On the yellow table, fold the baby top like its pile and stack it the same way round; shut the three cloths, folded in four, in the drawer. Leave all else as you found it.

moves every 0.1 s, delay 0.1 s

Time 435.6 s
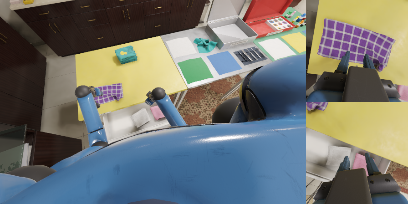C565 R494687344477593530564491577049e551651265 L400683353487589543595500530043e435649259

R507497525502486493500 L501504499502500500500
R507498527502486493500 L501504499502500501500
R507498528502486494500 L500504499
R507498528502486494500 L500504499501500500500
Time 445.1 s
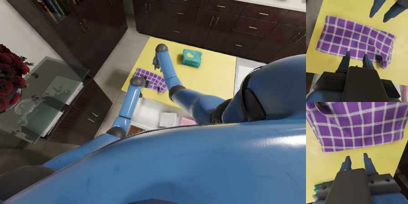C565 R512685410496599517407490537040e532632327 L488687381520581555594500466040e453643275

L507502502500502500500 B501500507
L506503503 B501500506
L505503503 B500500504
L503502502500501499500 B500500503
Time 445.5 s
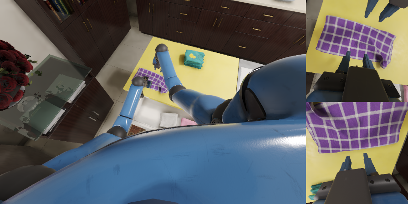C565 R512685410496598517407490537040e532632327 L491687381521581555593500463040e454643276

hold
hold
hold
hold
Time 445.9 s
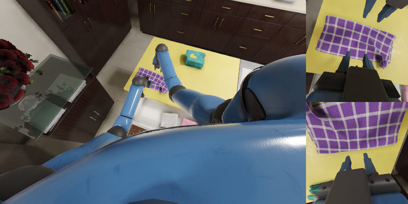C565 R512685410496598517407490537040e532632327 L492687381522581555593500462040e454643276

R496508504499500499500 L500506503499500501500
R493514505498501499500 L500510504498501501500
R490521507497502498500 L501515506498501502500
R489527508496502497500 L502520507497501503500
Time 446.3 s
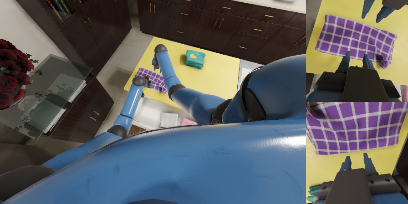C565 R511687411497599515408491537040e531630328 L492689381522582553592500462040e455642277

R490530508496502497500 L503523507497502503500
R492530508497502497500 L502524507498502502500
R494526507498502498500 L502522506
R497522505498501498500 L501517505499501501500
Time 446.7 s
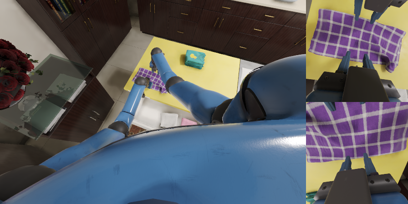C565 R507698412502599510409497540040e527622336 L493697383520584550592502460040e457639282

R498515504 L501510504
R499511503
hold
hold
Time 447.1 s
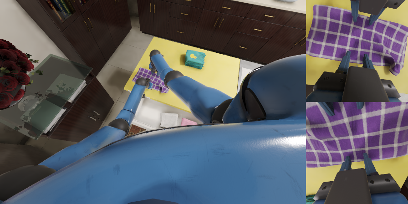C565 R507702412503600509409499541040e525618339 L494701384519585549591503459040e457638284

hold
hold
hold
L500504503
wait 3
R498508506 L501505504
R498509506
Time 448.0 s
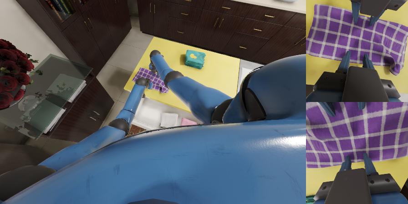C565 R507702412503600509409499541040e525618339 L494701385520585549591503459040e457638285

R498510505 L500506503
R499511505498500500497 L500506503500500500497
R499512505
L501507503
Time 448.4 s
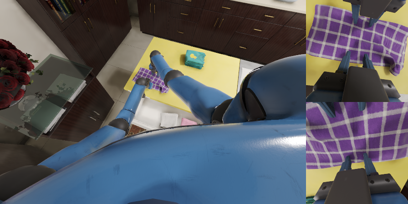C565 R507703412503600509409499541039e525617340 L494701385520584550591502459040e457638285

R499511505
R498512505 L500507503
hold
R499512505499500500497 L500508503499500501497
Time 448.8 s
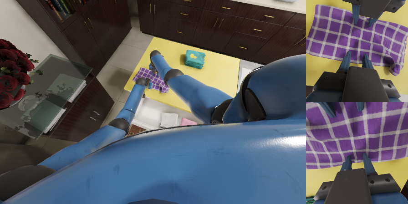C565 R507703412503600509409499541037e525617341 L494701385520584550591502459037e458638286

hold
hold
R499513505
R499513505499500499496 L500508504500500500495
hold
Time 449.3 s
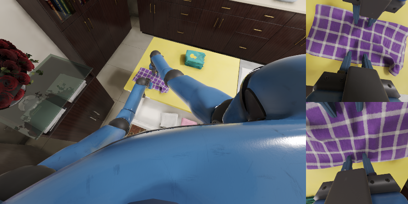C565 R507703413503600509409499541034e525617341 L494701385520585549591502459034e458637286

hold
L500508503499500501500
R498513505498501500496 L500508503499500501497
L500508503499500501497
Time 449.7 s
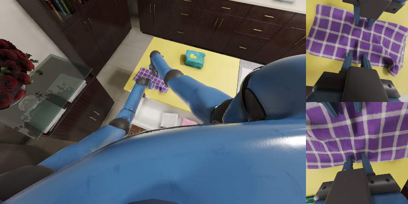C565 R507703412503600509409499541026e525617341 L494701386520584550591502459026e458637286

R498513506499500500500 L499509504
hold
L499508503
R498514506
L499509503
